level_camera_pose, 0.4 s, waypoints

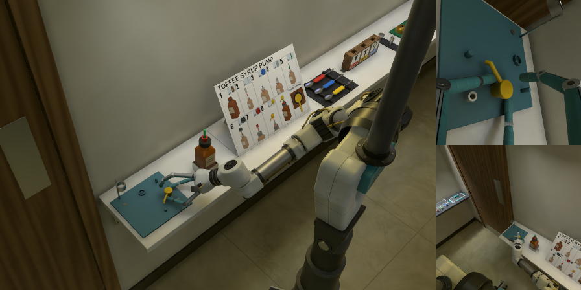R -170 1386 1074, -83 54 16, -11 -44 89, 41, tips 0 -27 200, 24 13 200, -23 14 199. Base. Camera 1410, 1 73 68, 100 -1 0
R457846518417554516489456589041t500500500i500500500m500500500 B500500500

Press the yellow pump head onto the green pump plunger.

R460845517440579511474468591041t500499500
